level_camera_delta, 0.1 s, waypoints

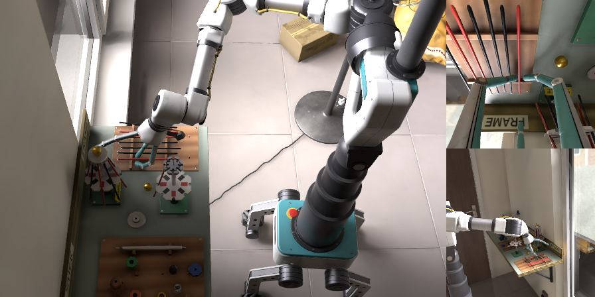R -180 1467 877, -37 93 -2, -43 -19 -88, 88, tips 0 -13 200, 11 7 200, -108 63 186. Base. Camera 1493, 5 84 53, 100 -6 0

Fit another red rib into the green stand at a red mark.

R500500500500498499501t500500500i500500500m500500500 B499500500
